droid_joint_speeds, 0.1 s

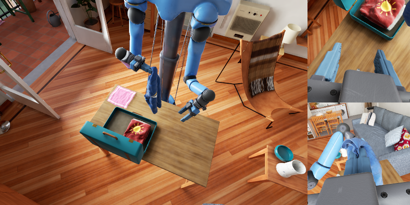R joints -5 7 142 76 -86 -32, 392 25 601, 17 98 -7, 99 -17 4, 3. L joints 32 4 124 44 -110 -78, 471 291 360, 48 -47 -74, -85 -45 -27, 61. Torso joints 836. Base. Camera 1007 267 1310, -50 -17 -85, -39 92 4

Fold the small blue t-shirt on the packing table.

[-0.08, 0.01, 0.01, -0.08, 0.02, 0.02, 1.00, 0.05, 0.01, -0.03, 0.03, -0.01, -0.04, 0.35, 0.000, -0.011, 0.058, 0.00]
